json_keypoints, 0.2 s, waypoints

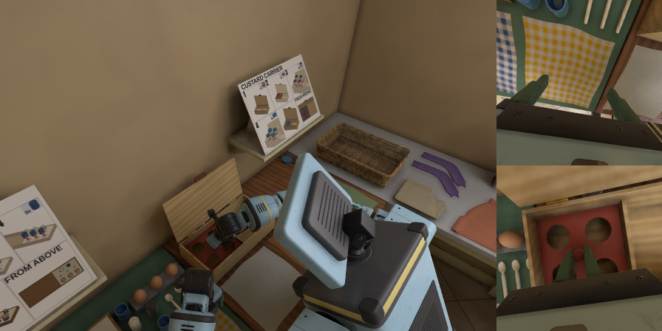R 623 109 89, 46 2 -89, 6 -100 1, 19. L 402 343 149, 0 0 -100, 0 -100 0, 110. Base. Camera 15 581 1141, 51 -57 -65, -75 -67 0
{"right": {"points": [567.6, 106.6, 195.2, 621.4, 128.4, 88.5, 623.6, 89.8, 88.7]}, "left": {"points": [401.5, 342.5, 268.8, 401.6, 277.5, 148.8, 401.5, 407.5, 148.8]}, "base": [0.0, 0.0, 0.000]}

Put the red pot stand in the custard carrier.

{"right": {"points": [567.5, 106.6, 190.2, 621.9, 119.1, 83.5, 623.1, 99.2, 83.6]}, "left": {"points": [401.5, 342.5, 268.9, 401.5, 277.5, 148.9, 401.5, 407.5, 148.9]}, "base": [0.0, -0.2, 0.000]}
